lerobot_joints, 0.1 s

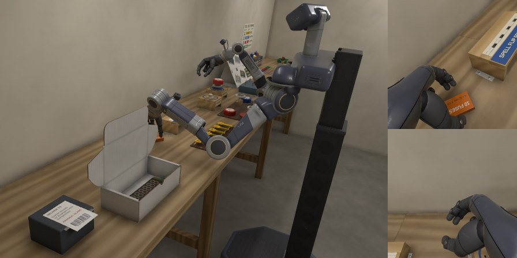R joints 45 64 -38 93 56 -85 51, 591 -223 1084, 18 59 -79, 95 -30 0, 30, tips 15 25 124, 24 69 125, 6 70 125, -10 40 66, -22 39 60. L joints 40 52 -34 71 59 -87 -22, 584 259 905, -12 -23 -97, -88 47 0, 59, tips 15 -10 124, 24 -84 125, 6 -84 125, -10 -40 66, -21 -39 60. Torso joints 540. Base. Camera -112 1450 1495, 37 -85 -38, -90 -43 9
{"right_j1.pos": 44.8, "right_j2.pos": 63.6, "right_j3.pos": -38.4, "right_j4.pos": 93.3, "right_j5.pos": 55.8, "right_j6.pos": -85.5, "right_j7.pos": 50.7, "right_grip.pos": 31, "right_thumb_x.pos": 15.0, "right_thumb_y.pos": 24.7, "right_thumb_z.pos": 124.0, "right_index_x.pos": 23.8, "right_index_y.pos": 69.3, "right_index_z.pos": 125.3, "right_middle_x.pos": 6.0, "right_middle_y.pos": 69.6, "right_middle_z.pos": 125.2, "right_ring_x.pos": -9.9, "right_ring_y.pos": 40.2, "right_ring_z.pos": 65.9, "right_little_x.pos": -21.6, "right_little_y.pos": 39.2, "right_little_z.pos": 59.8, "left_j1.pos": 39.9, "left_j2.pos": 52.0, "left_j3.pos": -34.2, "left_j4.pos": 70.9, "left_j5.pos": 59.2, "left_j6.pos": -87.3, "left_j7.pos": -21.6, "left_grip.pos": 62, "left_thumb_x.pos": 14.8, "left_thumb_y.pos": -9.6, "left_thumb_z.pos": 124.2, "left_index_x.pos": 24.0, "left_index_y.pos": -83.7, "left_index_z.pos": 125.4, "left_middle_x.pos": 6.4, "left_middle_y.pos": -83.8, "left_middle_z.pos": 124.8, "left_ring_x.pos": -9.9, "left_ring_y.pos": -40.2, "left_ring_z.pos": 66.0, "left_little_x.pos": -21.0, "left_little_y.pos": -39.2, "left_little_z.pos": 59.5, "t1.pos": 539.8, "forward.pos": 0.0, "left.pos": 0.0, "turn_left.pos": 0.0}

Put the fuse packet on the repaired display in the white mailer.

{"right_j1.pos": 44.8, "right_j2.pos": 63.6, "right_j3.pos": -38.4, "right_j4.pos": 93.3, "right_j5.pos": 55.8, "right_j6.pos": -85.5, "right_j7.pos": 50.7, "right_grip.pos": 31, "right_thumb_x.pos": 15.2, "right_thumb_y.pos": 23.6, "right_thumb_z.pos": 124.2, "right_index_x.pos": 23.8, "right_index_y.pos": 69.4, "right_index_z.pos": 125.2, "right_middle_x.pos": 5.9, "right_middle_y.pos": 69.8, "right_middle_z.pos": 125.2, "right_ring_x.pos": -10.6, "right_ring_y.pos": 40.2, "right_ring_z.pos": 65.8, "right_little_x.pos": -21.4, "right_little_y.pos": 39.2, "right_little_z.pos": 60.0, "left_j1.pos": 39.9, "left_j2.pos": 51.7, "left_j3.pos": -34.3, "left_j4.pos": 70.5, "left_j5.pos": 59.2, "left_j6.pos": -87.0, "left_j7.pos": -22.3, "left_grip.pos": 58, "left_thumb_x.pos": 14.8, "left_thumb_y.pos": -14.1, "left_thumb_z.pos": 124.2, "left_index_x.pos": 24.0, "left_index_y.pos": -81.7, "left_index_z.pos": 125.4, "left_middle_x.pos": 6.4, "left_middle_y.pos": -82.4, "left_middle_z.pos": 124.8, "left_ring_x.pos": -9.9, "left_ring_y.pos": -40.2, "left_ring_z.pos": 66.0, "left_little_x.pos": -21.5, "left_little_y.pos": -39.4, "left_little_z.pos": 59.0, "t1.pos": 539.7, "forward.pos": 0.0, "left.pos": -0.2, "turn_left.pos": 0.0}
